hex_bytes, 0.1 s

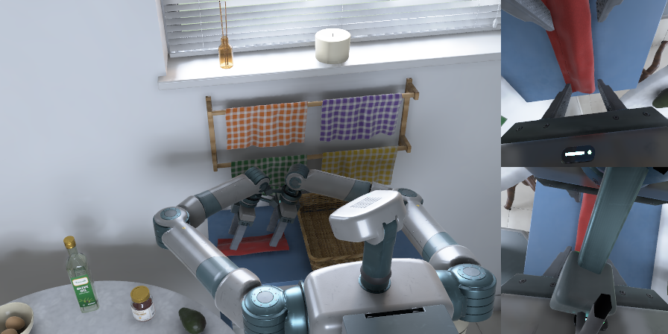R 12 1310 1414, -34 94 -3, -10 -1 100, 64. L -121 1310 1405, -34 94 -3, 10 0 -100, 65. Base. Camera 1364, -3 58 81, 100 5 0

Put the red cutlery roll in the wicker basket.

7ED7FC82A8008008007F281480582A8008008007E1800800800
